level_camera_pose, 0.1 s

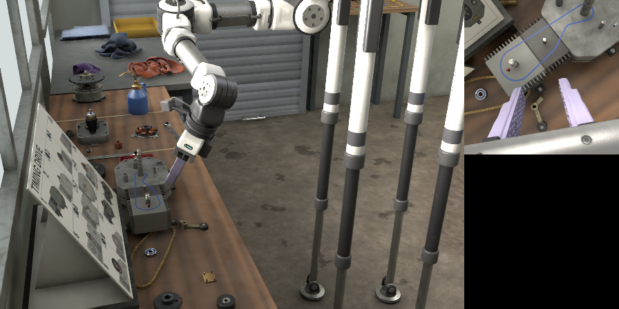R -128 566 1078, -45 89 8, 17 -1 99, 43. Base. Camera 690, 0 43 90, 100 0 0
R468641519455589508517499599043 B500500500

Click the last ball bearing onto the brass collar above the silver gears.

R470643506454589506513500599043
